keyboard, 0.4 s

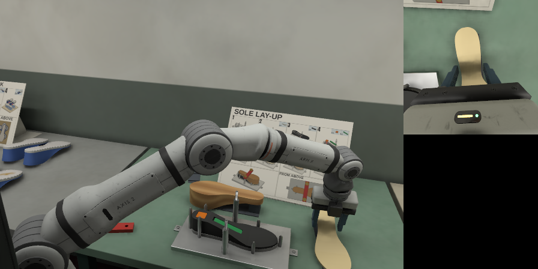R 371 589 778, 4 98 20, 97 0 -23, 59. Base. Camera 631, 1 38 93, 100 -2 0

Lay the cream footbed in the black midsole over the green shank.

-
